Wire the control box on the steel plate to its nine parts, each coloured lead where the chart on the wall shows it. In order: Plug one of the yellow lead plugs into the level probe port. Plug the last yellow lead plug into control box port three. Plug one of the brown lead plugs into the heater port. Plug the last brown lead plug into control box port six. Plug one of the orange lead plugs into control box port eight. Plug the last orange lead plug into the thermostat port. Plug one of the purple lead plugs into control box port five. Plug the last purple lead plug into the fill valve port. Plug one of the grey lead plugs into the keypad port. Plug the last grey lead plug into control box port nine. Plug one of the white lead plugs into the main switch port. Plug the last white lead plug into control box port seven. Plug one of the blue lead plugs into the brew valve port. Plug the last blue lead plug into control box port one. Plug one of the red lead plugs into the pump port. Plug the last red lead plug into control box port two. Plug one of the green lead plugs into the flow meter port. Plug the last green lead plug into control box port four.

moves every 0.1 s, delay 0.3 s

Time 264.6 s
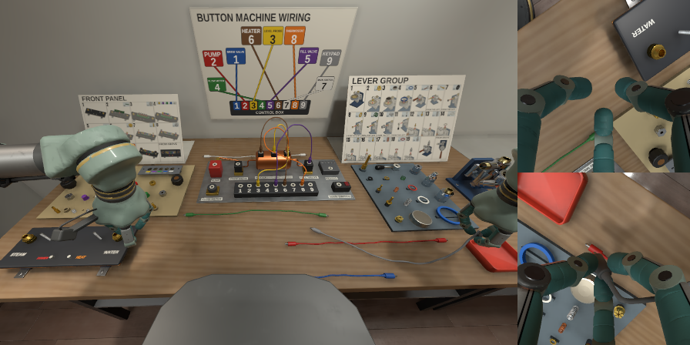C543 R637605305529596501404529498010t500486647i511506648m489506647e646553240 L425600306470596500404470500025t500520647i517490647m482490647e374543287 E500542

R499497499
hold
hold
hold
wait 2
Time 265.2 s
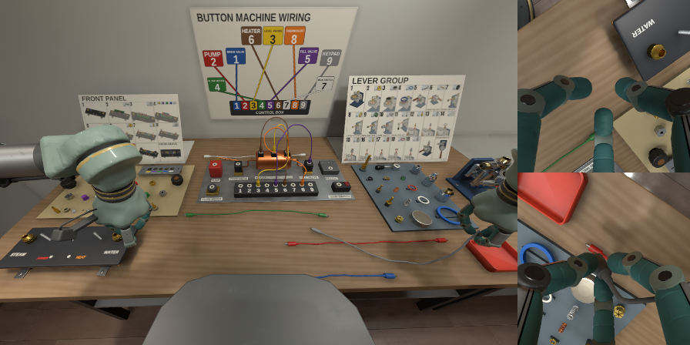C543 R636604306529596501404529498010t500486647i511506648m489506647e646553240 L425600306470596500404470500025t500520647i517490647m482490647e374543287 E500542

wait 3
R500498497500501500500
hold
hold
R500498497500501500500
R500499496
R500499496500501500500
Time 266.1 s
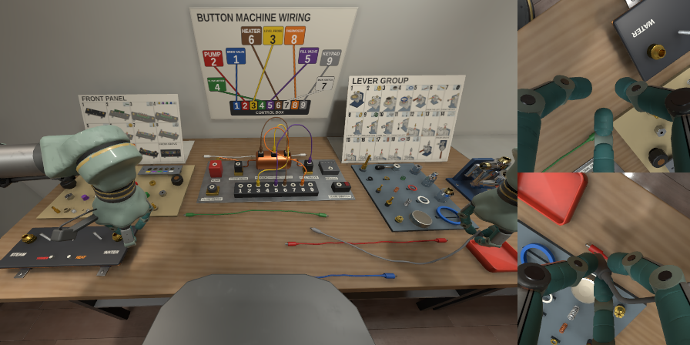C543 R637604305529596501404529498010t500486647i511506648m489506647e646553240 L425600306470596500404470500025t500520647i517490647m482490647e374543287 E500542

hold
R500499497500501501500
R500500497
R499500497500501501500
R499500497
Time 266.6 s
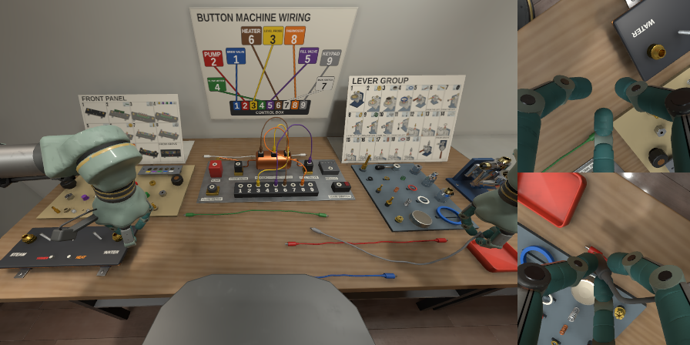C543 R637604305529596500404529499010t500486647i511506648m489506647e646554239 L425600306470596500404470500025t500520647i517490647m482490647e374543287 E500542

R498500497500501501500
R498500498
R497500499e500496502
R497500499e499494503
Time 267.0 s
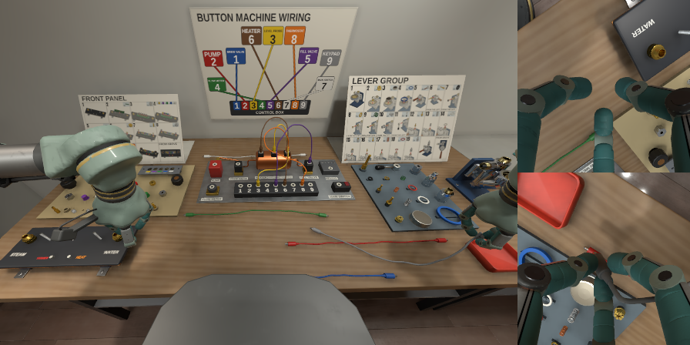C543 R637605304528596500404528500010t500486647i511506648m489506647e646555239 L425600306470596500404470500025t500520647i517490647m482490647e374543287 E500542

R496499500500500501500e499493503
R496499500e500507504 Le500500502
R496499500e499498504
R496499501e499498505
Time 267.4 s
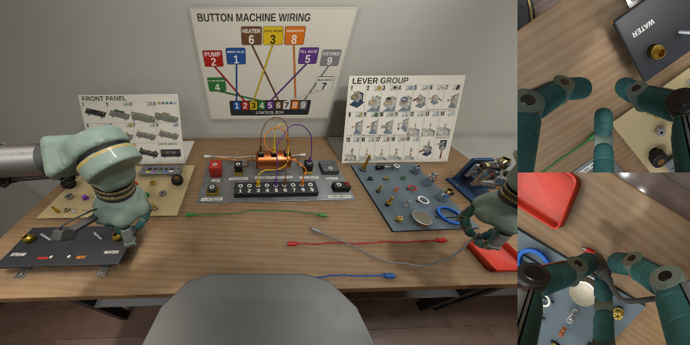C543 R636605304527596500404527501010t500486647i511506648m489506647e646554239 L425600306470596500404470500025t500520647i517490647m482490647e374543287 E500542

R495499502e499497506
R494498503500499500500e499495507
R494497503e499514509 Le501500501
R495497503e499515508 Le501500501
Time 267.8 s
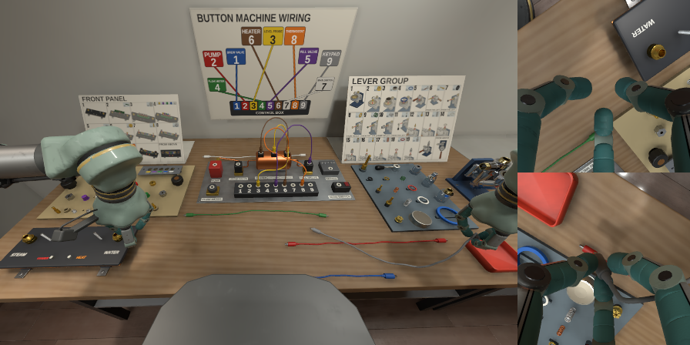C543 R635606305526597500403526501010t500486647i511506648m489506647e646554240 L425600306470596500404470500025t500520647i517490647m482490647e374543287 E500542

R496497502500499500500e499516509 Le501500501
R496496503e499515509 Le501500501
R496495503e499515510 Le501500501
R496495503500499499500e499514510 Le501500501
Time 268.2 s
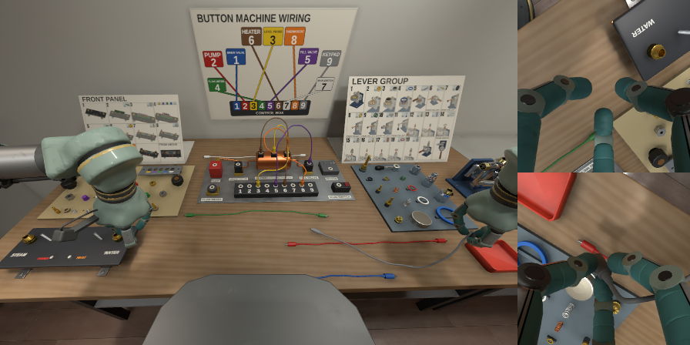C543 R633606306526597500403526500010t500486647i511506648m489506647e646553241 L425601306470596500404470500025t500520647i517490647m482490647e374543287 E500542

R497495503e499514510 Le501500501
R497494503e499514510 Le501500501
R497494503500499499500e499514510 Le501500501
R498494502e499513509 Le501500501
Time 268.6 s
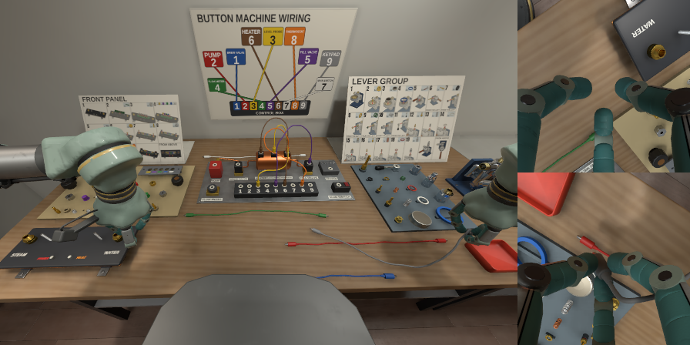C543 R632605307526597500403526499010t500486647i511506648m489506647e646553243 L425601306470596500404470500025t500520647i517490647m482490647e374543287 E500542

R498495502500499498500e499513509 Le501500501
R498495501e499513508 Le501500501
R498495501e499513508 Le501500501
R499495500e499512507 Le501500501
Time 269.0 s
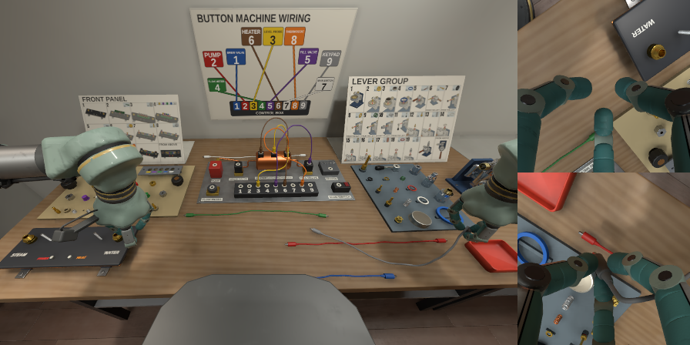C543 R632604308527596501404527498010t500486647i511506648m489506647e646552244 L425601306470596500404470500025t500520647i517490647m482490647e374543287 E500542

R499495500499500499500e499512507 Le501500501
R499496500e499512507 Le501500501
Re499512506 Le501500501
R499497500e499512505 Le501500501
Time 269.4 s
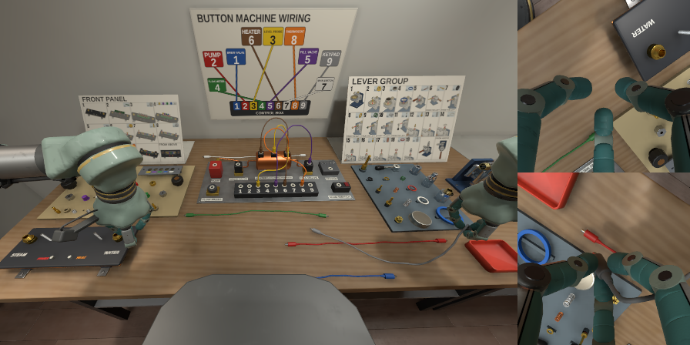C543 R632603309528596501404528498010t500486647i511506648m489506647e645552245 L425601306470596500404470500025t500520647i517490647m482490647e374543287 E500542

Re500513504 Le501500501
Re500513504 Le501500501
Re500513504 Le501500501
Re500513504 Le501500501
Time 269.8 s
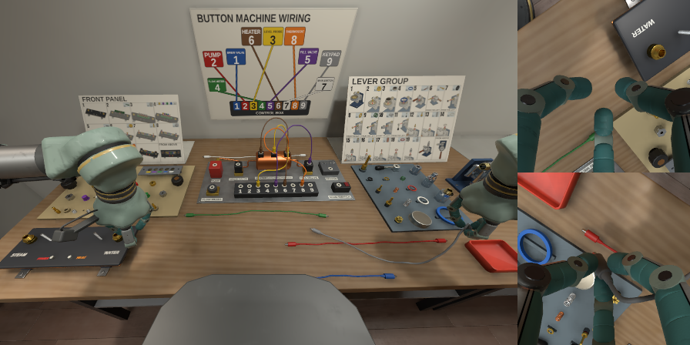C543 R632602309529596501404529497010t500486647i511506648m489506647e645551246 L425601306470596500404470500025t500520647i517490647m482490647e374543287 E500542

Re500513504 Le501500501
Re500513504 Le501500501
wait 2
R500498498508500500500
R500498497517500500500
R500498496524500500500
R499498496525500500500e502524460 Le500500501
R499499497518500500500e500521472
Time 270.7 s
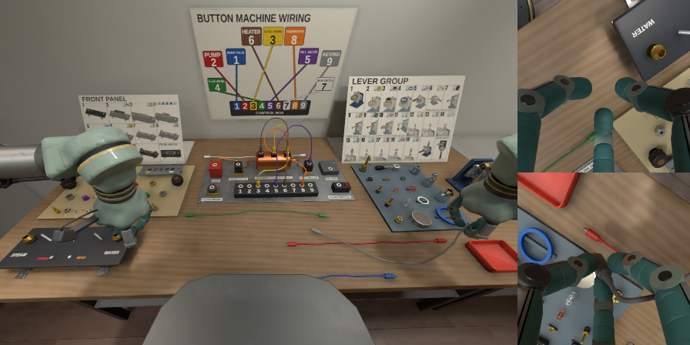C543 R632602309529596504404529498010t500486647i511506648m489506647e645551245 L425601306470596500404470500025t500520647i517490647m482490647e374543287 E500542

R498499499
hold
hold
hold
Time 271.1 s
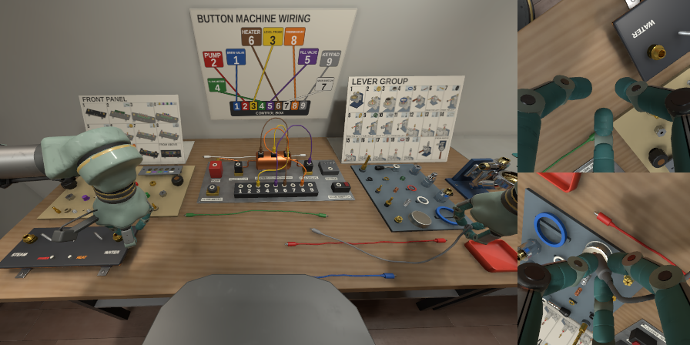C543 R632602309529592527404529506010t500486647i511506648m489506647e646558233 L425601306470596500404470500025t500520647i517490647m482490647e374543288 E500542

hold
hold
hold
hold
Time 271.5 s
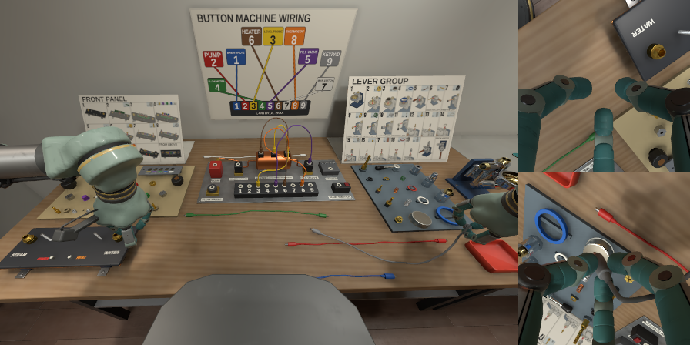C543 R632602309529591528404529506010t500486647i511506648m489506647e646560231 L425601306470596500404470500025t500520647i517490647m482490647e374543287 E500542

Re499505502
hold
Re499510503
hold
Re499510504
